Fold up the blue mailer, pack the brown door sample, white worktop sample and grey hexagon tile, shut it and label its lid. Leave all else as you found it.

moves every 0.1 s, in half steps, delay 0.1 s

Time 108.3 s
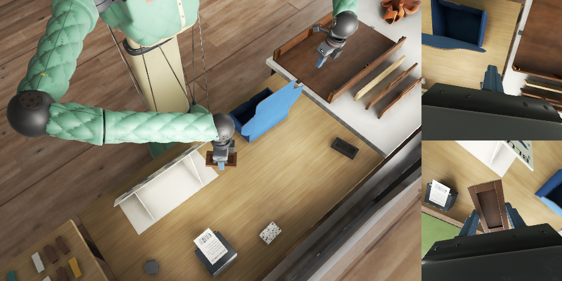C560 R493762380500600500511500599057e376659367 L595759483480598503579514560000e612671604

R544438566500518500500e560476502
R549464584500518500500e577486503
R538486594502518501500e570492503
R510496602501518498500e551498503
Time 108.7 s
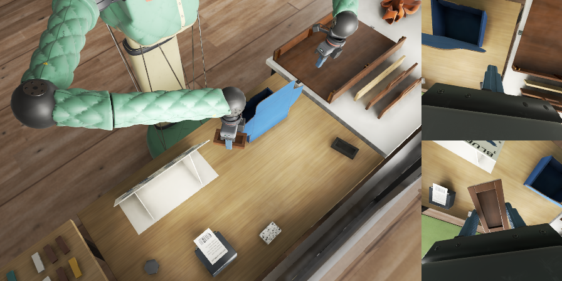C560 R503748394500600499524501597057e385652368 L595759483480598503579514560000e613671603

R479496600501518498500e527500502
R453496598500518500500e510500501
R441496597502518501500e501504498
R450498600502518501500e515504498
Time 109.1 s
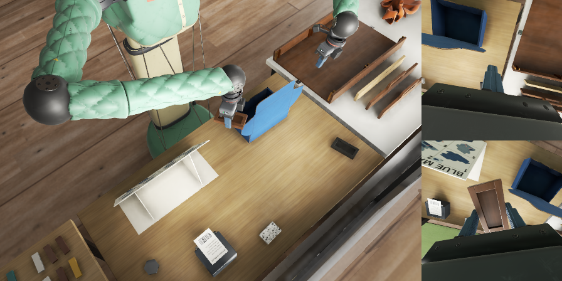C560 R501747415500600499537501593057e390650369 L595759483480598503579514560000e613671603

R475500601500518500500e542502500
R518502596500518500500e585504510
R556506582502518501500e608510515
R572522571502518501500
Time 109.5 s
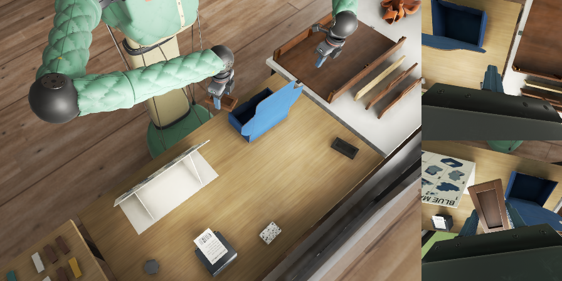C560 R496748435500600499549501587057e398649369 L595759483481598503579514560000e613671603

R568546557500520500500
R553572544501518498500
R538588533501518498500e577570516
R526596523499516497500e561572513
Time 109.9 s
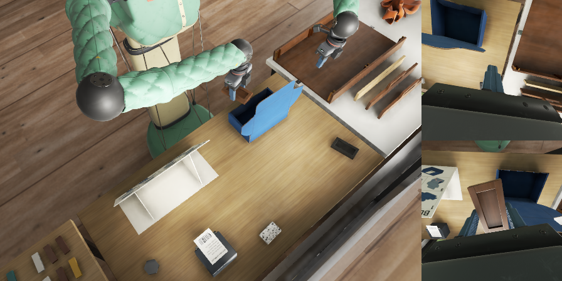C560 R512760449499600500562500578057e423660374 L595760483480598503579514560000e613671603

R525602520499516497500e558580516
R525602520501516498500e553582519 Le504506487
R526604523500516500500e554586523
R527600521498514499500e547582523
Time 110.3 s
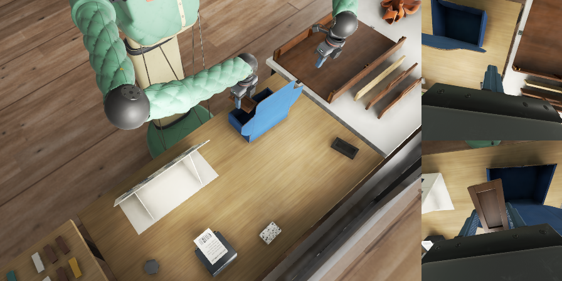C560 R517779453500600500570500571057e432672376 L595759483481598503579514560000e613671603

R525604520499516497500e546582527
R525604520501516498500e543586530
R523590520501514498500e537580530
R511556512e521552519
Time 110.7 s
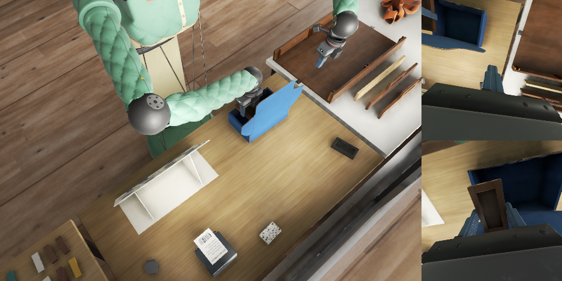C560 R525804458499600500579500562057e443692383 L595759483480598503579514560000e613671603

R501518504
R498498499500502500500
R497496501500502500500
hold
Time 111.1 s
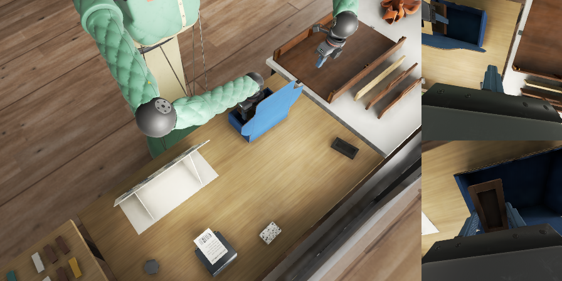C560 R526809459500600500580500560057e443694384 L595759483481598503579514560000e613671603

R498500499
R500518500
R500538500
R497552501e510536514
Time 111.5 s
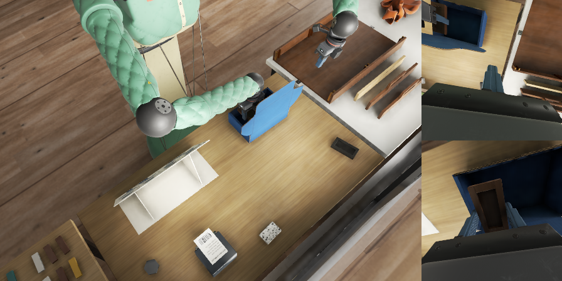C560 R526811459500600500580500559057e444696384 L595759483480598503579514560000e613671603

R497558501
R497570501
R497576503e510558522
R496558501e511540518
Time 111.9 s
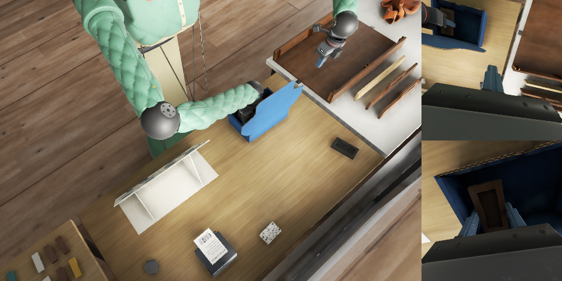C560 R526824459500600500580500559057e445704387 L595759483480598503579514560000e613671603

R496536499499498497510
R498514499
R497502501500500500500
hold
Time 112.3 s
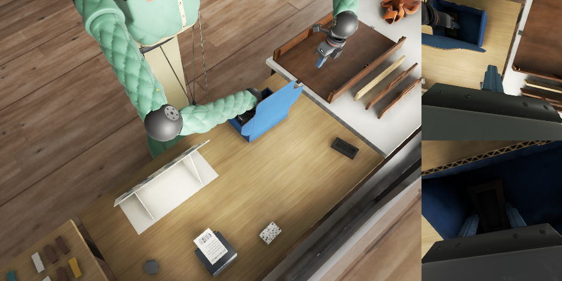C560 R526833459500600500580500560060e446710389 L595759483480598503579514560000e613671603

hold
R497494501
R497486501
R497452501
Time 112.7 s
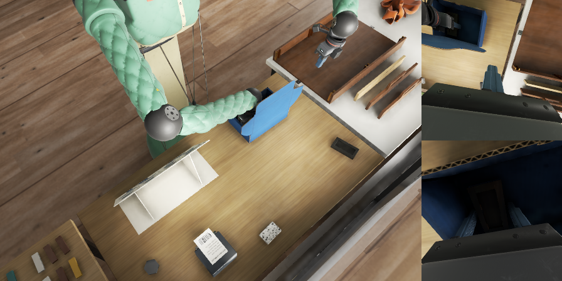C560 R526833459500600500580500560067e446710389 L595759483480598503579514560000e613671603

R496416499e498454485
R496394499e496436480
R494390498500498500500e495434482
R473394485500488500500e477430474
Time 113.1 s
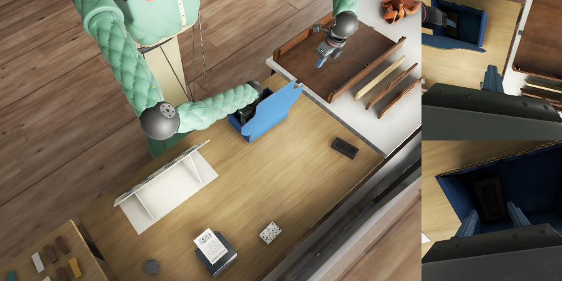C560 R526816459500600500580500560067e444696384 L595759483480598503579514560000e613671603

R449406467500478500500e454426465
R438408456500472500500e442422463
R435412453500470500503e434426465
R428424450502470501500e423430465
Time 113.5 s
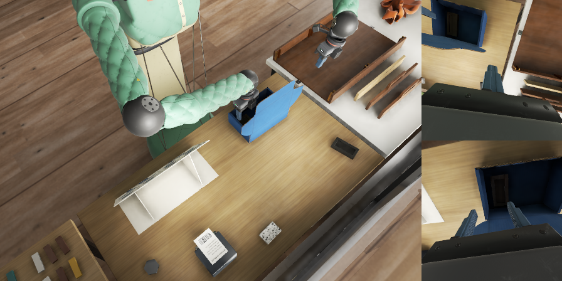C560 R518798453501600499571500570067e435684378 L595759483480598503579514560000e613671603

R419438443502468501500
R415462438499468502500
R417482430499468502500e412468479
R443492415499466502500e425472485 Le505500483
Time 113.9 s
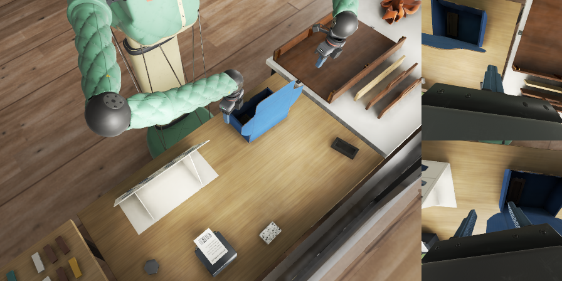C560 R500785439501600500551500586070e410668370 L595759483481598503579514560000e613671603

R479496399500464500500e446476492
R520496397500466500503e482482497
R547500404500468500500e510494501 Le501498484
R561496406498470499500e524498503
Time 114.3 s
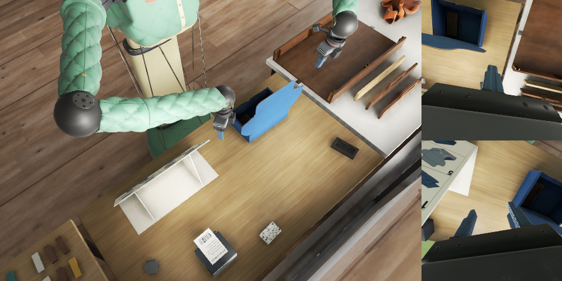C560 R499784419501600501528499596073e403663368 L595759483481598503579514560000e613669603

R558502407498472499500e530510505
R556494400498470499500
R546498401500472500500
R541496395500472500500e524522503
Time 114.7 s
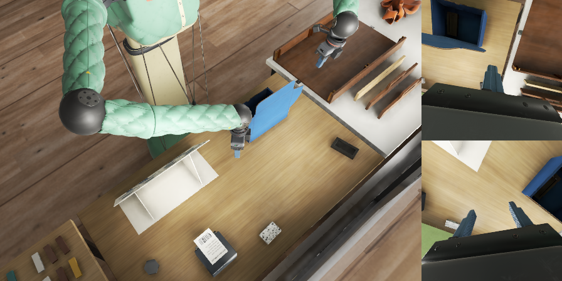C560 R510785401500600500509500600073e406664369 L595760483480598503579514560000e613670603

R538498392498470499503e530522505
R538500392499470497500e530530505
R537506394499470497500e532538506
R536514398498470499500e544542507
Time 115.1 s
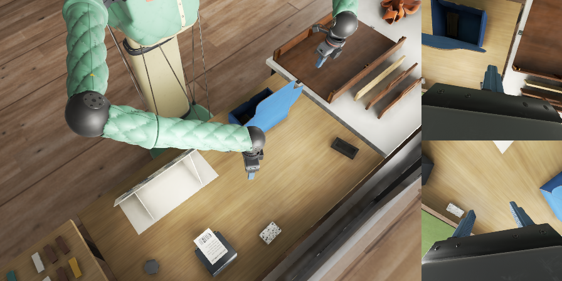C560 R519786378500600501488499599076e408667369 L595760483481598503579514560000e613671603

R532534403498470499500e551558512
R530556411498470499500e556576515
R524570422498470499503e557584520
R523586427498470499500e563596526
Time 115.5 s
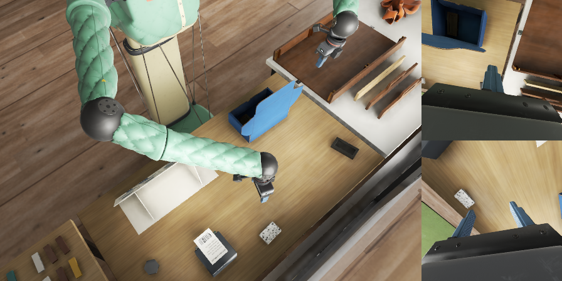C560 R527792357500600501467499594076e415676371 L595759483480598503579514560000e613670603

R523584432499470497500e568594532
R523586434498470499500e577598541
R521586433498472499500e585608550
R522584436498472499500e592612562
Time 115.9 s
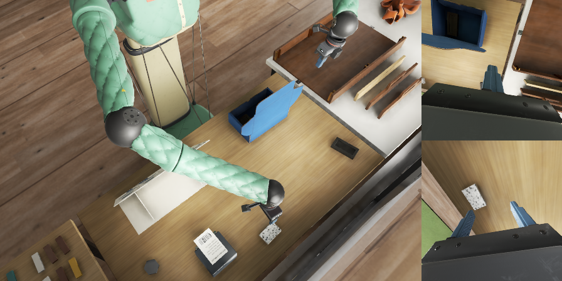C560 R533810342500600501447499585079e426692376 L595759483481598503579514560000e612670604

R518576441498474499500e598610575
R511552464498482499500e580584565
R502522488
R496500499
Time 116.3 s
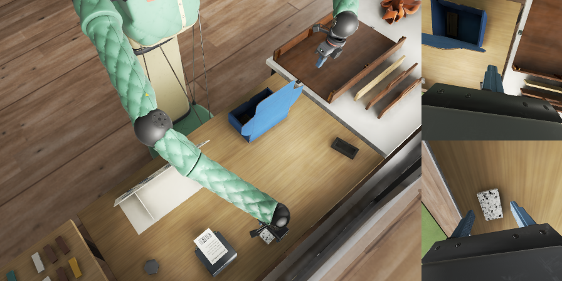C560 R537826330499600502433498574079e439710386 L595759483480598503579514560000e612670604

hold
R495496503
R495512503498500499500
R495532503
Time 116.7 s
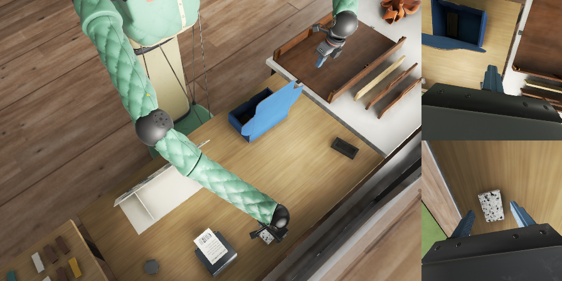C560 R537826329500600501432499574079e439710386 L595759483481598503579514560000e612670604

R494536505498500499500
R496526505
R496510501
R495500503
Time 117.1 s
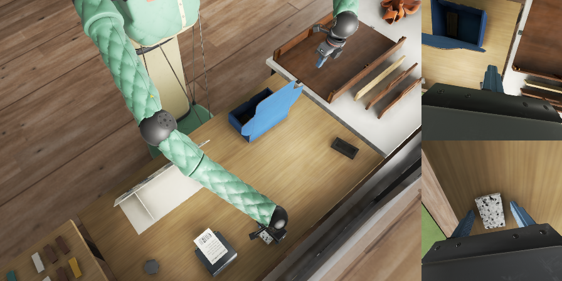C560 R537833329500600500432500574079e441715389 L595759483480598503579514560000e612670604

hold
R495494503500500500460
R497496503500500500460
R497496503500500500460
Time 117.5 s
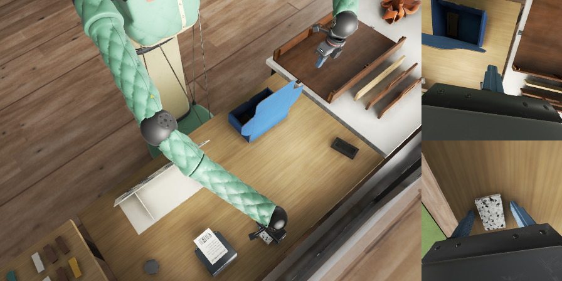C560 R537834329500600500432500574079e441716389 L595759483481598503579514560000e612670604

R496496501498500499461
hold
hold
R495494503
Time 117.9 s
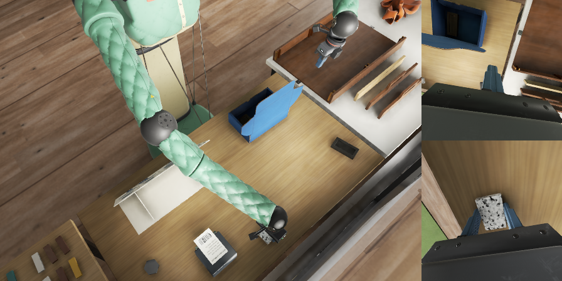C560 R537834329500600499432501574049e441716389 L595759483480598503579514560000e612670604

R497486503
R497472501
R497446501e513482500
R497422501501500498500e504464487
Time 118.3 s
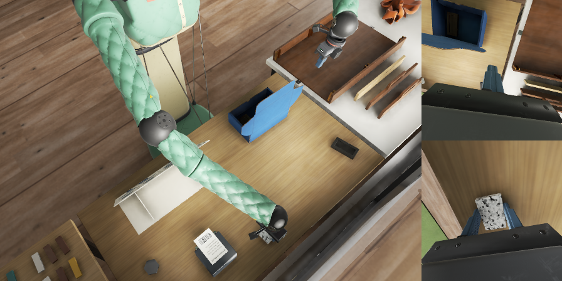C560 R537832329500600499432501574049e440714388 L595759483480598503579514560000e612670604

R497436501
R496468501
hold
hold
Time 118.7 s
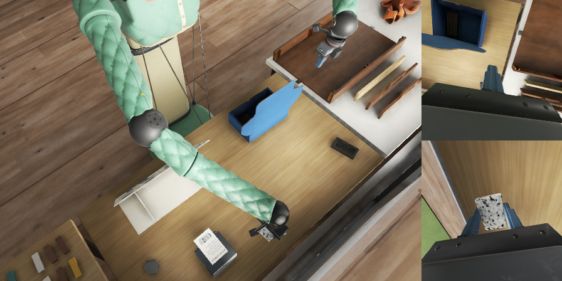C560 R537821330501600499432501574049e436705383 L595759483481598503579514560000e612670604

R488464532500510500500
R476428564500522500500
R467406573500526500500e452424464
R465410577502526501500e466428475
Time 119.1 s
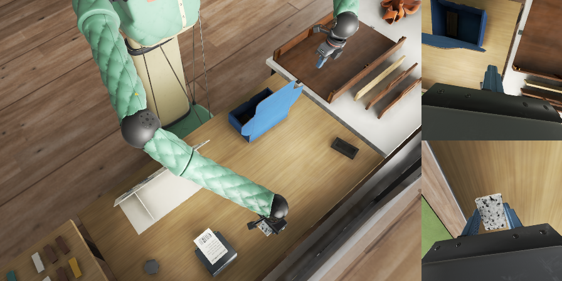C560 R535815335501600499438501579049e429698378 L595760482480598503579514560000e612670604

R469410578502526501500e472434481
R471416579502526501500e469442486
R470420583502526501500e474448488
R467430586502526501500e478452491
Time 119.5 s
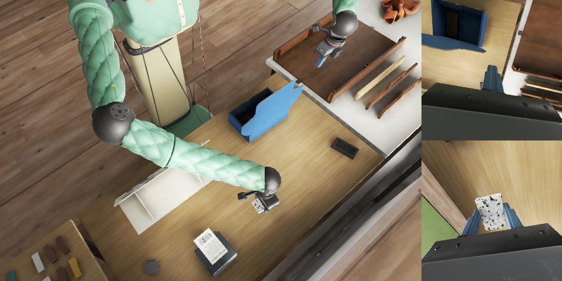C560 R528795354501600499456501590049e415676371 L595759483480598503579514560000e612670604

R464446596502528501500e481464494
R460460603502528501500e480470496
R457478610502526501500e488476498
R455492610502526501500e496490499
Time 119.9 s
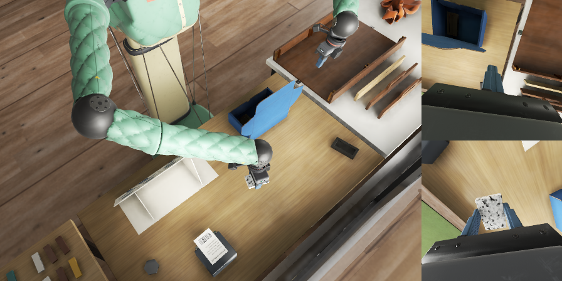C560 R522786371500600499473501596049e410668369 L595759483480598503579514560000e613670603

R458496608500526500500e498496499 Le502502480
R456496606500526500500e502496501
R448502605502526501500e498504499
R446494600502526501500e496498499
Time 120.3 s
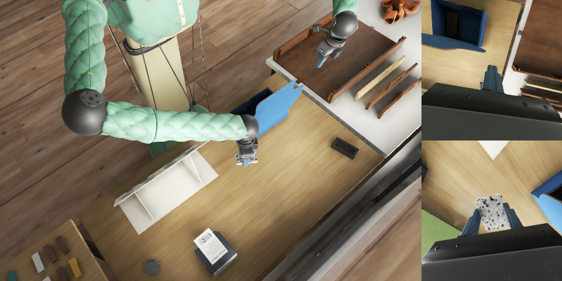C560 R513785394500600499492501600049e407664369 L595760483480598503579514560000e613671603

R437498602502526501500e494502498
R434498599500526500500e494510500 Le504510487
R438496598500526500500e498512499
R450498600502528501500e514518502
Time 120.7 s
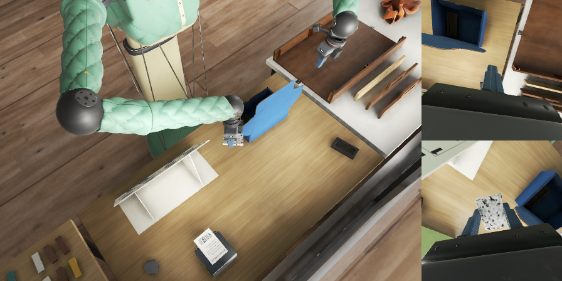C560 R499785418501600499513501599049e403664368 L595760483480598503579514560000e613671603

R487494601502530501500
R525500600502532501500
R563498587500530500500e600534523
R584498574500528500500e610528530
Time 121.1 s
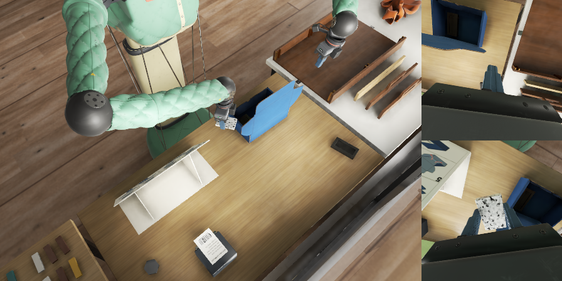C560 R498785436500600500532500595049e411667370 L595759483481598503579514560000e613670603

R592498569500526500500e609528534
R592498567501526498500e601536538
R589506565501526498500e598540541 Le506508487
R585518562501526498500e596546547
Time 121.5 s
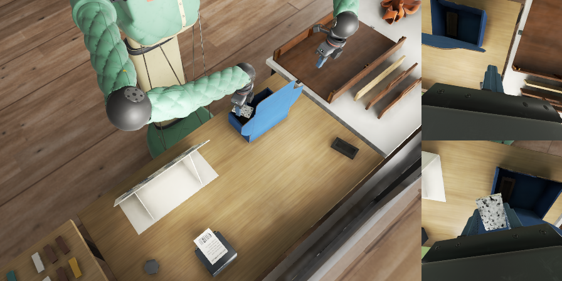C560 R519786453499600500552500585049e438674379 L595759483480598503579514560000e613670603

R586534560501528498500e597556553
R581546557501526498500e588560555
R574558552501526498500
R572568552501526498500
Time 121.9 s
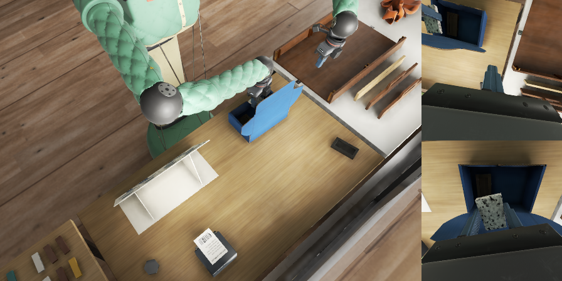C560 R535792464499600500566500575049e452682387 L595759483481598503579514560000e613671603

R570572551499526497500
R563564547499522497500e564568564
R537540528501514498500e539542542
R512512510
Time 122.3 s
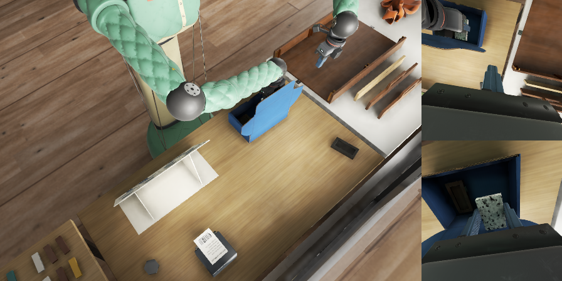C560 R551807475499600500579500561049e466696399 L595759483480598503579514560000e613670603

hold
hold
hold
hold
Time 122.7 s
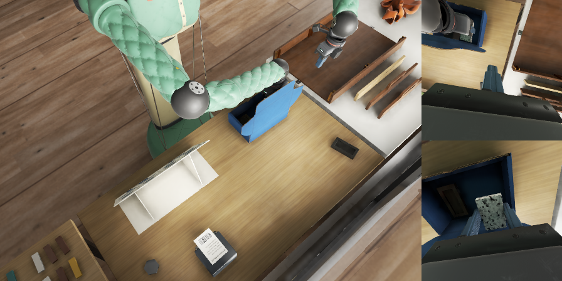C560 R553809476500600501581499559049e467698400 L595759483481598503579514560000e613670603

R500518500497500501500
R500540500
R498554499
R496558499e508544521
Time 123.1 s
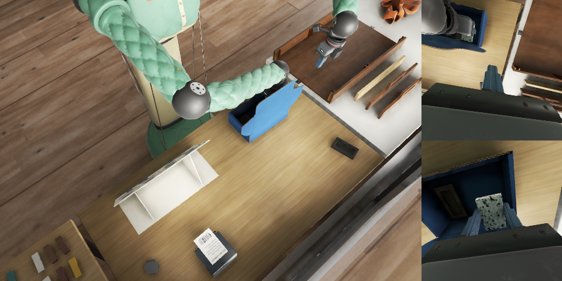C560 R553814476499600500580501559049e468701402 L595759483480598503579514560000e613670603

R496570499e509550526
R497572501e508556528
R496558501e507548525
R497532501500500500510
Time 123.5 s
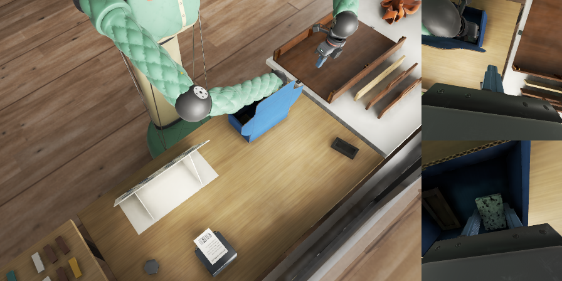C560 R553829475499600500581501559049e469710406 L595759483481598503579514560000e613670603

R498514499
hold
hold
hold
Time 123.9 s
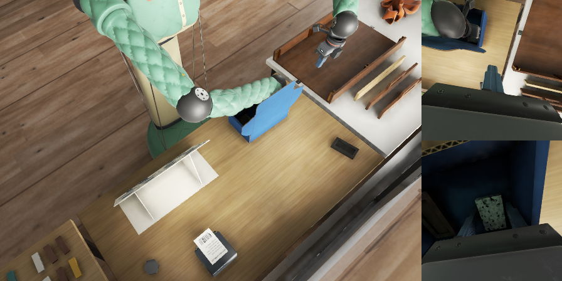C560 R553834476499600500580501559059e469713407 L595759483480598503579514560000e613670603

R497494501
R497486501
R497452501
R496416501e503454484
R498392499e504438480
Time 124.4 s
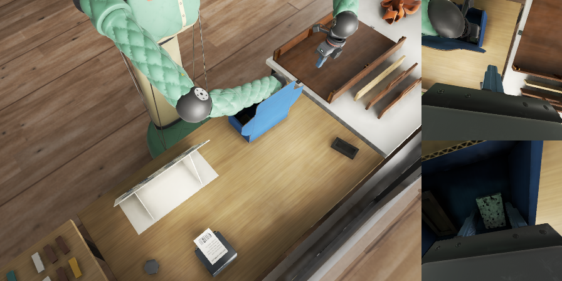C560 R553830476499600500581501559059e468711406 L595759483480598503579514560000e613670603

R492390498e498438479
R466402481500498500500e476442463
R439414462e455444450
R425426451500496500500e438448443
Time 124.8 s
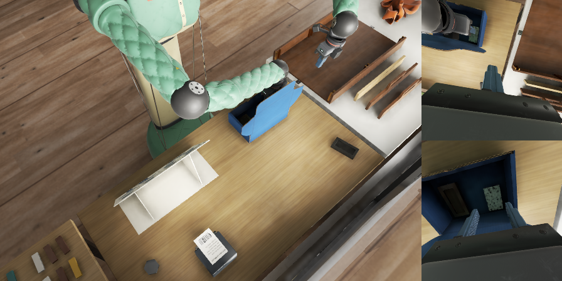C560 R549806473500600499580501560059e462693396 L595759483480598503579514560000e613670603

R422424446500496500503e435446446
R420430448500496500500e432448449
R418436447500496500500e427450452
R413450443499494502500
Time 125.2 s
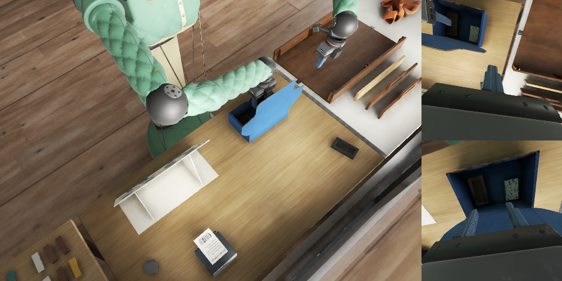C560 R535793463500600499579500562062e451683386 L595759483481598503579514560000e613670603

R408462440
R404480439502496501500e404478458
R401492434500496500503e399480460
R401498434499494502500e401486467 Le501496484
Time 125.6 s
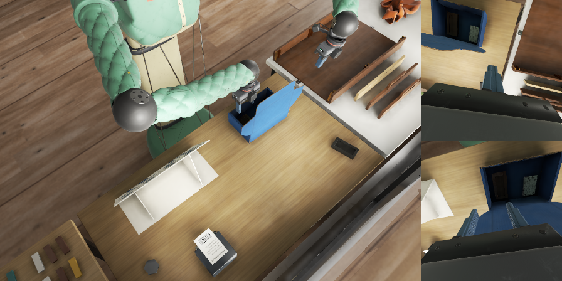C560 R514785449500600500576500565062e425673374 L595759483480598503579514560000e613671603

R406496431499496502504e400486471
R422500421500496500500e403490476
R447496408500494500500e415484484 Le505506489
R489500400499494502500e454488492
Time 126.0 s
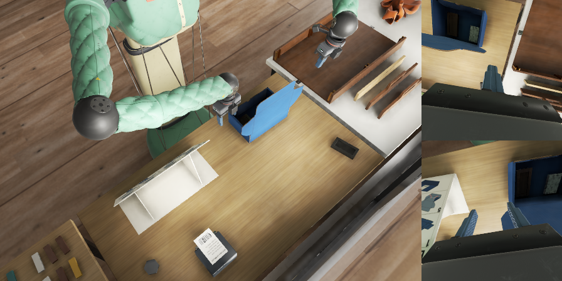C560 R498785435500600500574500567066e408671369 L595759483480598503579514560000e613669603

R528500398499496502503e490496499
R550496400500496500500e508498500
R549498398500496500500e510504501 Le502500482
R520496395498494499500e490504499
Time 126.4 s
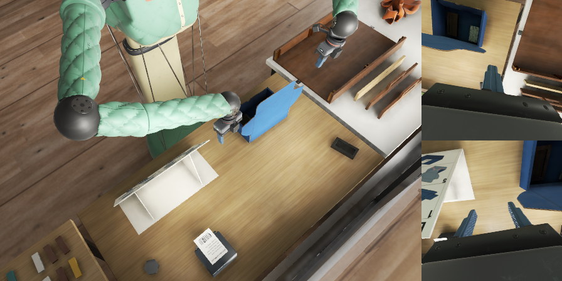C560 R501785414499600500572500570069e401668368 L595759483480598503579514560000e613670603

R485500395498494499500e466506496 Le504512489
R452492397e443498495
R432494408501496498503e435496494 Le503492482
R422502415500494500500e428508496
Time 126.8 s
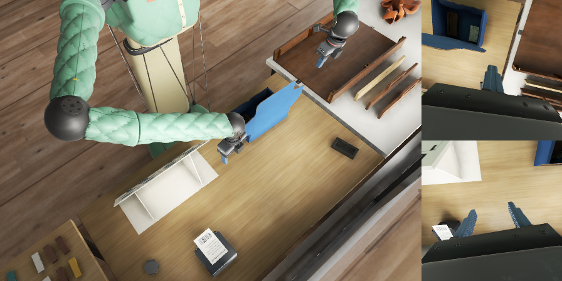C560 R501784392500600499569501572069e392666367 L595759482481598503579514560000e612671604

R424494414498496499504e434500498 Le502492480
R421504417500496500500e437508501
R424496413500496500500e436502503
R424500415500496500500e440508504
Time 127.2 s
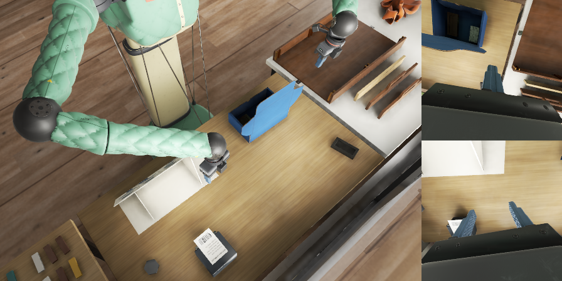C560 R484785373500600500566500575073e374666367 L595759483481598503579514560000e612671604

R424496415498496499500e444508505
R421498417498496499500e448508507
R421504417500496500503e456512507
R422510415500496500500e462512507
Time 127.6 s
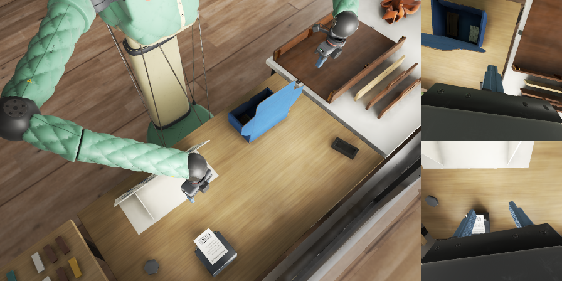C560 R469785355500600500564500577073e359666368 L595759483480598503579514560000e613670603

R427524419499496502505
R430538422499496502500
R433554427500496500500
R435564432498496499500e491562503
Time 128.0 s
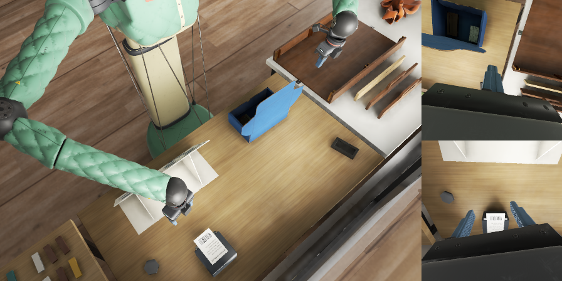C560 R453790337500600500561500579078e349669370 L595759483481598503579514560000e612671604

R437570434498494499500e492566504
R437574434e506558502
R439572435498496499503e517550499
R443566434498496499500
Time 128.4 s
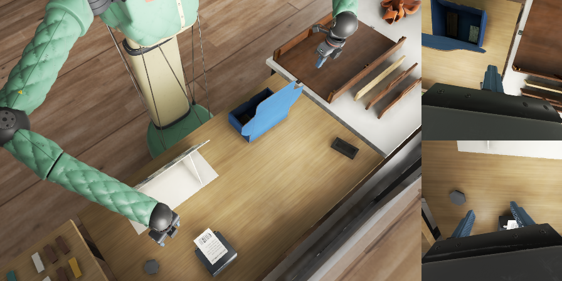C560 R440806322500600500559500581078e345681372 L595760483480598503579514560000e612671604

R439574435500496500500
R442572438500496500500
R443568440498496499500e536556499
R465540464e532536497
